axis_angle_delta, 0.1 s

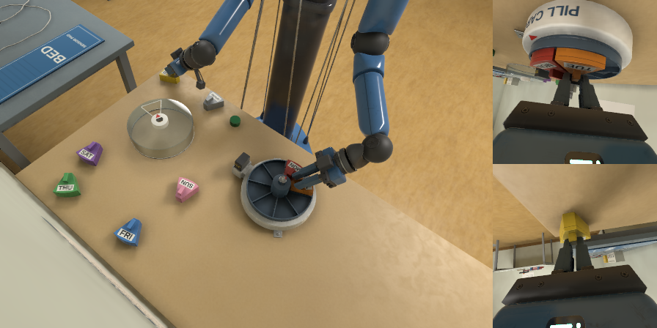R 168 -396 851, -19 -69 -70, 96 -27 0, 11. L 461 154 889, 35 -69 -63, 89 46 0, 21. Base. Camera 932 110 1677, -51 -12 -85, -34 94 7

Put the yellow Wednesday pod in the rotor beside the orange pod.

right position: 0.0 0.0 0.1; gripper: 0.0
left position: 0.0 0.0 0.2
base: 0.0 0.0 0.0
